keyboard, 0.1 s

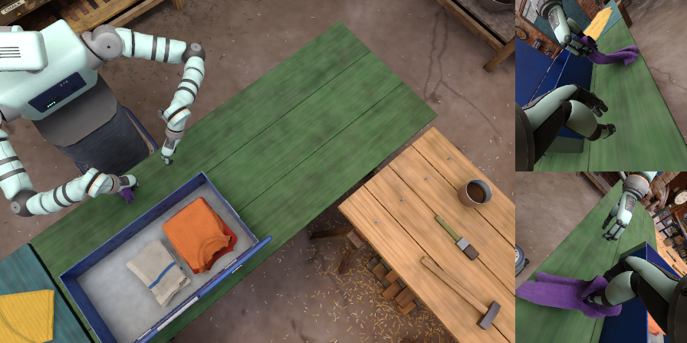R -428 1355 377, -18 98 -9, 88 20 43, 4, tips 14 25 106, 17 42 105, 3 41 106. L -295 1393 515, 0 100 0, 38 0 93, 24, tips 13 -21 104, 18 -58 106, 3 -58 105. Base. Camera 1470, 2 95 31, 100 -2 0

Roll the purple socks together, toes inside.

R> d3 f3 i1 l1 x4 L> x1
